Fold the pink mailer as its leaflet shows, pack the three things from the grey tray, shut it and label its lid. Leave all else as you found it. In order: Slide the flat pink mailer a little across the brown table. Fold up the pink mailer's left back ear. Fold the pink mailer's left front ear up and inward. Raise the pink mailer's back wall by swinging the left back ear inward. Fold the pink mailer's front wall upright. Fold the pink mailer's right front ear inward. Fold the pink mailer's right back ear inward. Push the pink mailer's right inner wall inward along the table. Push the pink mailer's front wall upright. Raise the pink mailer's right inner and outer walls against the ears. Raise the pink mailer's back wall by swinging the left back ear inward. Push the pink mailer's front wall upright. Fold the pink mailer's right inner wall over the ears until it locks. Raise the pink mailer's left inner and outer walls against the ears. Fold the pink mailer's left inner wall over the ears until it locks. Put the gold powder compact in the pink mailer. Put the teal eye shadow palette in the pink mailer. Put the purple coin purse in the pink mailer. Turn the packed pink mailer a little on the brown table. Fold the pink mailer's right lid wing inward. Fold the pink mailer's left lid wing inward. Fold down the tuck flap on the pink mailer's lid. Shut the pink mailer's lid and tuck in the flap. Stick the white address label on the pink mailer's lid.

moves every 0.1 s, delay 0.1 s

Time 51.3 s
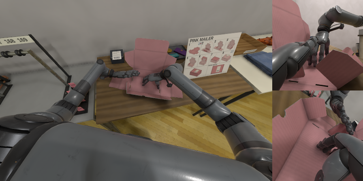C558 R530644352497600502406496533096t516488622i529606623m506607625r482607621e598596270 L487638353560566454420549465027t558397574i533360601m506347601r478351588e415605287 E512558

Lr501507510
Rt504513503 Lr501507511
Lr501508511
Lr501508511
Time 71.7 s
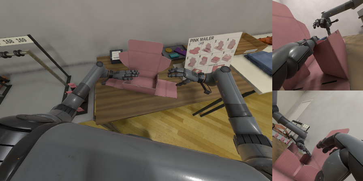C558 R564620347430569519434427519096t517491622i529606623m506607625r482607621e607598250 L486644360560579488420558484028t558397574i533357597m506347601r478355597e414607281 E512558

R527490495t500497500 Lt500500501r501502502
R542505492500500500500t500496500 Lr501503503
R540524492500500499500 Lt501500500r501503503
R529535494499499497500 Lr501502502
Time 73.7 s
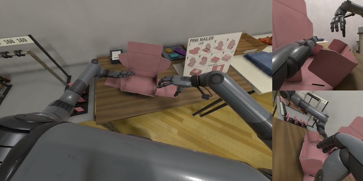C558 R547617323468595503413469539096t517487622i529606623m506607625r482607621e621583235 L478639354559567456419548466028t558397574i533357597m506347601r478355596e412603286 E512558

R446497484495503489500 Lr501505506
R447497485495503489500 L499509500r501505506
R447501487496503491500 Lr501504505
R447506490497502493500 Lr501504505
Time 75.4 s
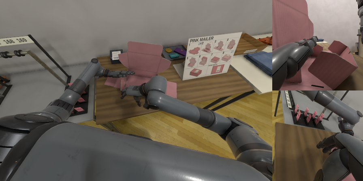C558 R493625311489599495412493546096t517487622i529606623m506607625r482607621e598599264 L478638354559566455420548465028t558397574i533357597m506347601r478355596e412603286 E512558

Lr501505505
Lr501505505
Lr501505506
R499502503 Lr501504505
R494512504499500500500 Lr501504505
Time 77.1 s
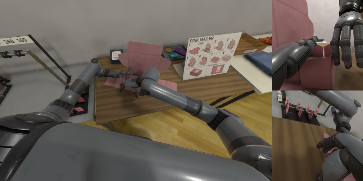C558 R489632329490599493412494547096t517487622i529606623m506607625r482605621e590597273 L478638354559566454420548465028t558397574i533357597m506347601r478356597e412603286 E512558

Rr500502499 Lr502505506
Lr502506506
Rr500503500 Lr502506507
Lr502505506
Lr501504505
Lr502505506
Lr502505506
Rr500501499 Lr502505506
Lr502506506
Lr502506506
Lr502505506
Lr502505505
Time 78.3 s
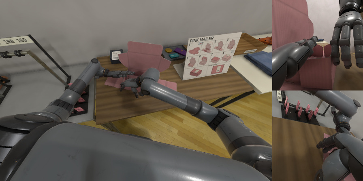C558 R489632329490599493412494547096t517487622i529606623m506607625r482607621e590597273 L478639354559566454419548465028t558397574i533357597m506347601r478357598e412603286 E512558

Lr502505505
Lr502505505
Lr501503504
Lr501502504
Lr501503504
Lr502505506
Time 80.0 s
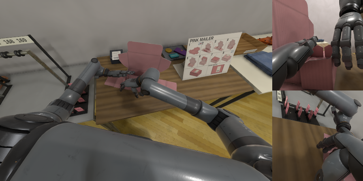C558 R489632329489599493412494547096t517487622i529606623m506607625r482607621e590597273 L478638354560566455420549466028t558397574i533357597m506347601r478355597e412603286 E512558

L499523502506499504500r502505504
L499522503508499505500r501503501
L499521504508498504500r501503502
L499519505508498504500r501502500
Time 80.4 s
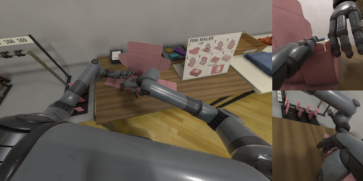C558 R489632329490599493412494547096t517487622i529606623m506607625r482607621e590597273 L478642356559575469419553474028t558397574i533357597m506347601r478355596e412604285 E512558

L500515506509499503500r501502500
L500514506510499503500r501500499
Rr500500501 L499513505509499503500r501503504
Rr500499501 L499513501r501503504
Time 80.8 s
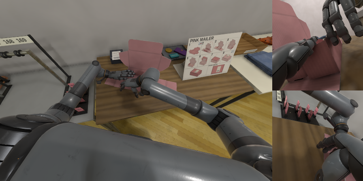C558 R489632329489599494412494547096t517487622i529606623m506607625r482608620e590597273 L478645360558580485419556482027t557396573i533357597m506347601r478355593e412605282 E512558

Lt501501501r501503505
Rr500499500 Lr501502504
Lr501498499
L499514498r501500501
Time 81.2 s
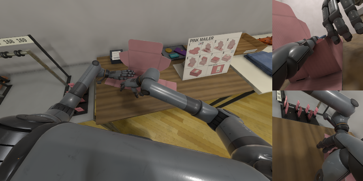C558 R489632329489599494412494547096t517487622i529606623m506607625r482607621e590597273 L478645361558580486419556483028t558396574i533357597m506347601r478355596e412605282 E512558

L499516499t501501501r501502503
L499518500r501502503
Lr502504505
L499519499499500502500r502504505
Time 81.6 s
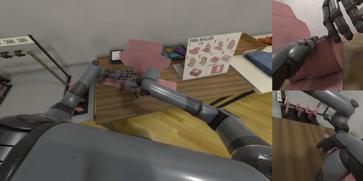C558 R489632329489599494412494547096t517487622i529606623m506607625r482607621e590598274 L478645362558580487419556484028t559397574i533357597m506347601r478354594e413605283 E512558

L498520499r502505506
L498520499r502504505
Lr502504505
Lt499501502r502504505
Lr502504505
L498521499t499500502r502504505
Lt499500501r502504506
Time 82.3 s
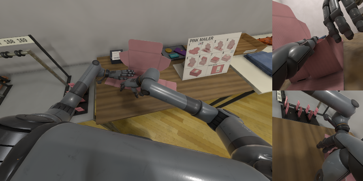C558 R489632329489599494412494547096t517487622i529606623m506607625r482607621e590598274 L478645362558580487419556484029t558397574i533357597m506347601r478356596e413605284 E512558

Lr502504506
Lt499500501r502505506
Lt499500501r502506507
Lt499500501r502507507
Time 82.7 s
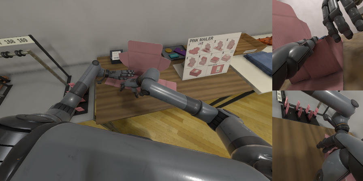C558 R489632329489599494412494547096t517487622i529606623m506607625r482607621e590598274 L478645362558580488419557485028t558397574i533357597m506347601r478356597e413606284 E512558

Lt500500501r502504504
Lt501501501r502504504
Lr501502503
Lt499500501r501503503
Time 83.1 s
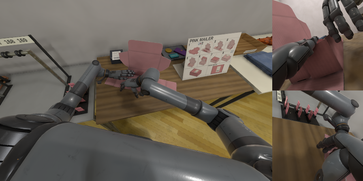C558 R489632329489599494412494547096t517487622i529606623m506607625r482607621e590598274 L478645362558580488419557485029t559397574i533357597m506347601r478357599e413605284 E512558

Lt499500501r501503503
Lr502504504
Lr501503503
Lt499500501r502503504
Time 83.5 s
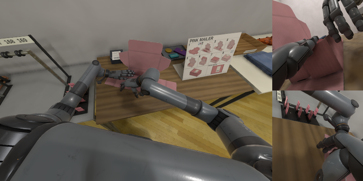C558 R489632329489599494412494547096t517487622i529606623m506607625r482607621e590598274 L478645362558580488419557485029t560397574i533357597m506347601r478357598e413605284 E512558

Lr502503504
Lr502503504
Lr501502504
Lt498500500r501502503
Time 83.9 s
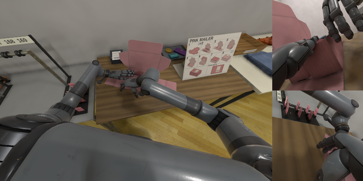C558 R489632329489599494412494547096t517487622i529606623m506607625r482607621e590598274 L478645362558580488419557485029t560397574i533357597m506347601r478356597e413605284 E512558

Lr502503504
Lt497500500r502503504
Lt497500501r502504505
Lt499500501r502504505
R501498501 Lt501501501r502505506
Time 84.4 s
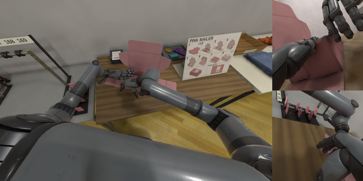C558 R489632329489599494412494547096t517487622i529606623m506607625r482607621e590598274 L478645362558580488419557485028t555396573i533357597m506347601r478354595e413605284 E512558

R505488493500499501500 Lr502505506
R515481487500499502500 Lt500500501r502505506
R532482487501499503500 Lt502501501r502505505
R545486489501499504500 Lr502505505
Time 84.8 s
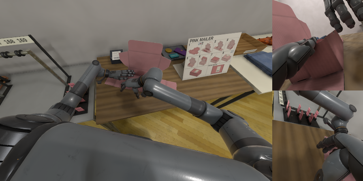C558 R492627325488599494412492546096t517487622i529606623m506607625r482607621e594597271 L478645362558580488419557485028t555396574i533357597m506347601r478355596e413605284 E512558

R549489491501498505500 Lt500500501r502505505
R550491494502498505500 Lr502504505
R552494499502498507500 Lr502503504
R553497505503498509500e528479459 Lt499501501r502503504
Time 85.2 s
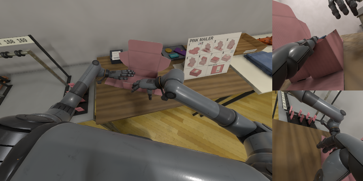C558 R512621320481598498412484544096t517487622i529606623m506607625r482607621e611590256 L478645362558580488419557485028t559397574i533357597m506347601r478357598e413605284 E512558

R553501512503498511500 Lt501501501r502503504
R553505516503498512500 Lt500501501r502503504
R552505519504498512500 Lr502503504
R551505520505498512500 Lr502504505
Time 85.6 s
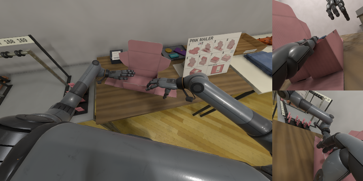C558 R534620322466594503414468540096t517487622i529606623m506607625r482607621e621582240 L478645362558580488419557485028t559397574i533357597m506347601r478355596e413605284 E512558

R550506521505498513500 Lt500500501r502505505
R548508524506497514500 Lt499500501r502505506
R543510530508497514500 Lr502504505
R538513535509498513500 Lt500501501r502503504
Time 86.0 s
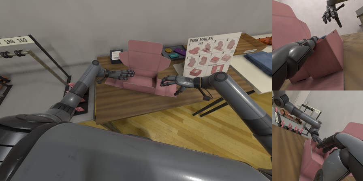C558 R556621330448585509421448533096t517487622i529606623m506607625r482607621e619587236 L478645362558580488419557485028t558397574i533357597m506347601r478357598e413605284 E512558

R533515537510499513500 Lr502504505
R527519534509499511500 Lr502505505
R516527523506499507500 Lt499500502r502505505
R507527513502500503500 Lt501501502r502504505
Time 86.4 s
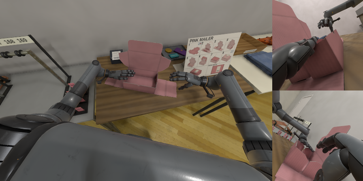C558 R570626343432571519433429522096t517487622i529606623m506607625r482607621e610596247 L478645362558580488419557485028t557397574i533357597m506347601r478356597e413605284 E512558

R502517506 Lr502504505
Lr502504505
Lt500501501r502504505
Lr502503504
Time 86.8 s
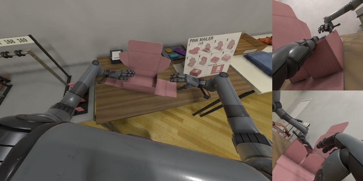C558 R572632346430568521435427520096t517487622i529606623m506607625r482607621e606598252 L478645362558580488419557485029t559397575i533357597m506347601r478357598e413605284 E512558

Lt499500500r502503504
Lr502503504
R499503505 Lt499500500r502503504
Lt499500501r502503504
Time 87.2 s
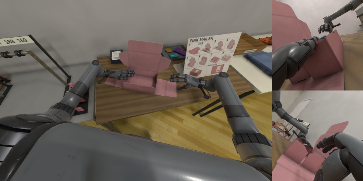C558 R572632346430569521435427520096t517487622i529606623m506607625r482607621e606598252 L478645362558580488419557485028t557397574i533357597m506347601r478354596e413605284 E512558

Lt499500501r502504505
R500503504 Lr502505506
Lt500501501r502505506
Lt501501501r502504505
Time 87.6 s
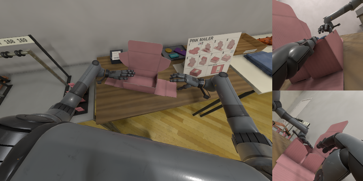C558 R572633346430569521435427520096t517487622i529606623m506607625r482607621e606598252 L478645362558580488419557485028t556396574i533357597m506347601r478355596e413606284 E512558

Lr502505505
Lr502505505
Lt501501501r502505505
Lt499500501r502505505
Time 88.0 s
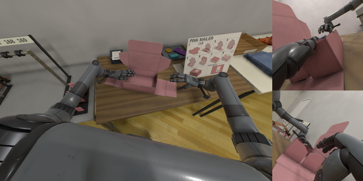C558 R572633346430569521435427520096t517487622i529606623m506607625r482607621e606598252 L478645362558580488419557485028t558397574i533357597m506347601r478357598e413605284 E512558

Lr502505505
Lr502505505
Lt499500501r502504505
Lr502503504
Lr502503504
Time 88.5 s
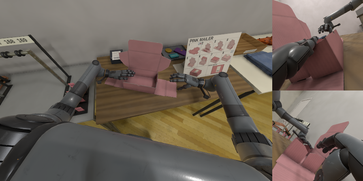C558 R572633346430569521435427520096t517487622i529606623m506607625r482607621e606598252 L478645362558580488419556485028t559397574i533357597m506347601r478358599e413605284 E512558

Lr502503503
Lr502502503
Lr502502503
Lr502502503
Lr502502503
Lr502502503
Lt498500501r502502503
Lr502503504
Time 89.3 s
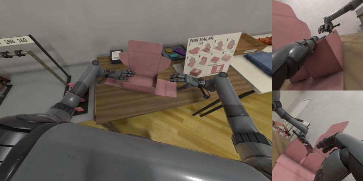C558 R572633346430569521435427520096t517487622i529606623m506607625r482607621e606598252 L478645362558580488419557485028t559397574i533357597m506347601r478355596e413605284 E512558

Lt498500501r502504505
Lr502505506
Lr502505506
Lr502505505
Lr502504504
Lr502504504
Lr502503504
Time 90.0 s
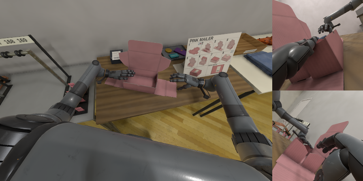C558 R572633346430569521435427520096t517487622i529606623m506607625r482607621e606598252 L478645362558580488419557485028t557397574i533357597m506347601r478357598e413605284 E512558

Lr502504504
Lr502504504
Lt499500500r502503504
Lr502503504
Lr502503504
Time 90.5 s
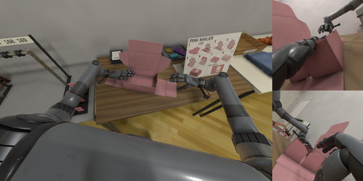C558 R572633346430569521435427520096t517487622i529606623m506607625r482607621e606598252 L478645362558580488419556484028t557397574i533357597m506347601r478356597e413605284 E512558

Lr502503504
Lt500501501r502503504
Lr502503504
R500503503500500500500 Lr502504505
R500505503 Lt502501502r502504505
R499507503 Lr502504506
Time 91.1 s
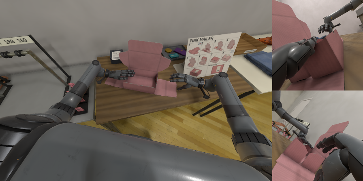C558 R572633346430568521435427520096t517487622i529606623m506607625r482607621e606598252 L478645362558580488419557485028t556396573i533357597m506347601r478355596e413605284 E512558

R499507504 Lt500501501r502505506
R500507504 Lt496500501r502505506
R500507504 Lr502505506
R499502503 Lt496499501r502504505
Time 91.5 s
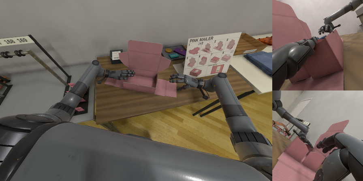C558 R572634346430568521435427520096t518488622i529606623m506607625r482607621e606599253 L478645362558580488419557485028t555396574i533357597m506347601r478356597e413605284 E512558

Rt499498499 Lt498500501r502504505
Lt497499501r502504504
R500502504 Lt496499501r502505505
Lr502504504
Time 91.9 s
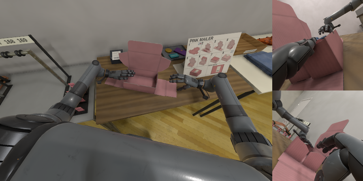C558 R572634346430569521434427520096t517487622i529606623m506607625r482607621e606599252 L478645362558580488419557485027t554396574i533357597m506347601r478357598e413605284 E512558

Lt497500500r502503503
R496503505 Lt498500500r502502503
R489503507 Lt497500500r502502503
R484503508 Lt497499501r502502503
R485503507 Lt498499501r502503503
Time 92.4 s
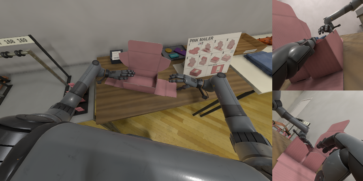C558 R570634347430568521435427520096t517487622i529606623m506607625r482607621e605599253 L478645362558580488419556485027t554396574i533357597m506347601r478356597e413605284 E512558

R489503506t500503501 Lr502503503
R492501506t501506502 Lt497500501r502502503
R493498505t502508503 Lt498500501r502502503
R493495505t501510504 Lr502502503
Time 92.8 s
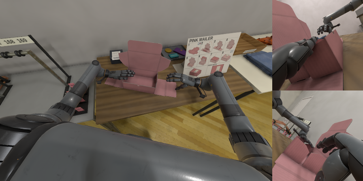C558 R566634348432570521433429521096t516481619i529606623m506607625r482607621e605599253 L478645362558580488419557485027t556396574i533357597m506347601r478356597e413605284 E512558

R493495505t501512504 L498521499r502503504
R495498505t502515505 Lr502503504
Rt502517506 Lt498500500r502503504
R497502504t502519507 L499521500r502504505
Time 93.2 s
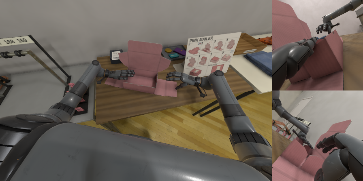C558 R565631348431570521433428520096t516479618i529606623m506607625r482607621e605599252 L478645362558580488419557485028t556396574i533357597m506347601r478354596e413605284 E512558

Rt502519507 Lt498500500r502505505
Rt502519507 Lt496499501r502505505
Rt502521507 Lt497499501r502504504
Rt502522507 Lr502503503
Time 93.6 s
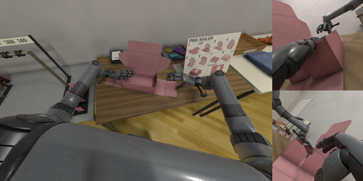C558 R566631348432570521433429521096t517481619i529606623m506607625r482607621e605599252 L478645362558580488419557485027t554396574i533357597m506347601r478356597e413605284 E512558

Rt502523507 L498521499r502503504
R493497505t502524507 Lt497500501r502503504
R490487505 Lr502503504
R485480506t502524506 Lr502502503
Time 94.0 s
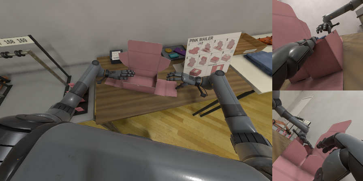C558 R566631348432570521433429521096t517483620i529606623m506607625r482607621e605599252 L478645362558580488419557485027t555396574i533357597m506347601r478357598e412605284 E512558

R481479508t502523506 Lr502502502
R476482509e500499502 Lr502502502
R471489510t502522505 L499522500r502502503
R481495508 Lr502502503
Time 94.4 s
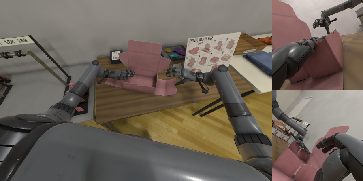C558 R562620349433571521432430521096t517486621i529606623m506607625r482607621e607597252 L478645362558580488419556484027t554396574i533357597m506347601r478357598e412605284 E512558

R508498502 Lr502502503
R531505497t501505501 Lr502503504
R539518495500500502500t499490498 Lr502503504
R530533495499499499500t499484497 L499522499r502503504
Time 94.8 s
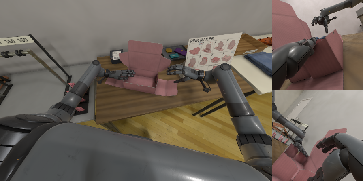C558 R565618348431570521434428520085t518505626i529606623m506607625r482607621e609596250 L479645362558580488419557485027t554396574i533357597m506347601r478355596e413605284 E512558

R516540499499498497500t499484497e497501506 Lr502504505
R506536501498498496500 Lr502505505
R502519503 Lr502505505
R500507504 Lr502504504
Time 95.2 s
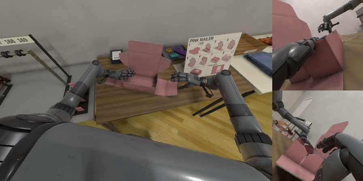C558 R573631346433572519431430520096t517489623i529606623m506607625r482607621e608597252 L479645362559580488419557485027t554396574i533357597m506347601r478355596e413606284 E512558

Lr502503503
R499502504t500499500 Lr502503503
R499502504 L498522499r502503504
R498502504 Lr502503504
R489503507 Lr502503504
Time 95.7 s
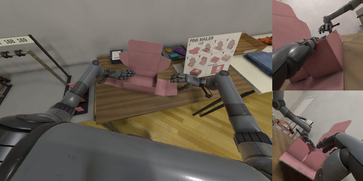C558 R573633346433572519430431520096t517487622i529606623m506607625r482607621e607597253 L478645362558580487419557484028t555396574i533357597m506347601r478357598e413605284 E512558

R477505510 Lr502502503
R470505512500500499500 Lr502502502
R469506511 Lr502502502
R470505511 Lr502502503
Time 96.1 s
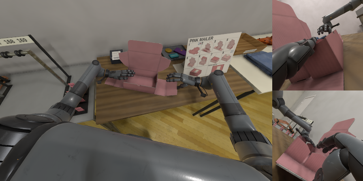C558 R565634348434573519430431520096t517487622i529606623m506607625r482607621e605599254 L478645362558580488419557485027t555396574i533357597m506347601r478356597e413605284 E512558

R472505510 Lr502501502
R476504509e495502504 Lr502503504
R479503508 Lr502503504
R485496507t500501500 Lr502504504
